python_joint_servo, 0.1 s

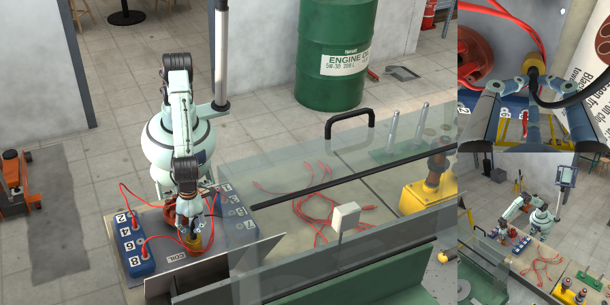R joints 15 37 85 2 51 4, 538 -147 132, 0 -1 -100, 94 -34 1, 16, tips 0 -17 147, 13 8 147, -13 8 146. Torso joints 282. Base. Camera 1617 -423 1280, -74 29 -60, 38 92 -3
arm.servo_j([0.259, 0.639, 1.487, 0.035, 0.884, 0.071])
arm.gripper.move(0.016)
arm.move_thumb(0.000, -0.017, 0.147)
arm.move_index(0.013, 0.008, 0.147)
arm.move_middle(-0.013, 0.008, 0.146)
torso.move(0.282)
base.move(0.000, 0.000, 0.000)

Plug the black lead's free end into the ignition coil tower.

arm.servo_j([0.259, 0.639, 1.487, 0.035, 0.883, 0.071])
arm.gripper.move(0.000)
arm.move_thumb(0.000, -0.001, 0.138)
arm.move_index(-0.008, -0.004, 0.134)
arm.move_middle(0.005, -0.003, 0.135)
